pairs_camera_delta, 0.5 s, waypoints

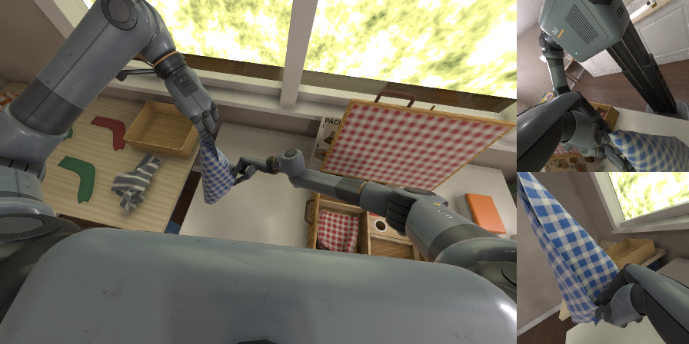R -87 31 700, -68 72 14, -65 -68 35, 0, tips 15 40 124, 24 50 125, 6 50 124, -14 43 56. L -132 -102 475, 10 43 90, -66 -64 38, 0, tips 16 -45 123, 24 -52 125, 6 -45 122, -14 -43 56. Base. Head 6 63. Camera 1600, 0 -46 -89

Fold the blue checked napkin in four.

R: position x=-1 y=-1 z=+1 rotation rx=+0.1 ry=+0.4 rz=-0.1 thumb thumb_x=+7 thumb_y=+36 thumb_z=-19 index index_x=-2 index_y=-19 index_z=-10 middle middle_x=+0 middle_y=-15 middle_z=-10 ring ring_x=+0 ring_y=-1 ring_z=+0 | L: position x=+0 y=+0 z=+0 rotation rx=-0.1 ry=-0.2 rz=-0.4 thumb thumb_x=+7 thumb_y=-33 thumb_z=-18 index index_x=-2 index_y=+21 index_z=-10 middle middle_x=+0 middle_y=+12 middle_z=-8 ring ring_x=+0 ring_y=+0 ring_z=+0 | base forward=+0 left=+0 turn_left=+0.0 | head pan=-0.7 tilt=-0.2
